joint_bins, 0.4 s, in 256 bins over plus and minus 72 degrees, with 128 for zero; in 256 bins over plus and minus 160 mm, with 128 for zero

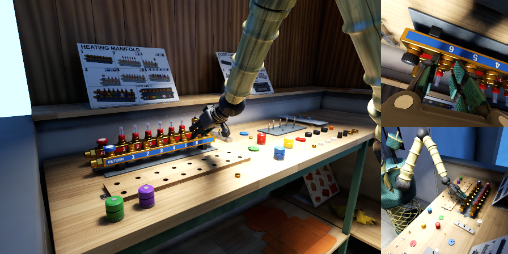R joints 148 -13 -44 134 -13 22 -136, 576 -600 980, 49 -65 -58, 78 62 -4, 32. Torso joints 494. Base. Camera 555 281 1218, 6 -97 -25, -100 -6 0

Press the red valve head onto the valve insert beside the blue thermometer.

138 134 131 124 119 113 127 73 128 128 128 128
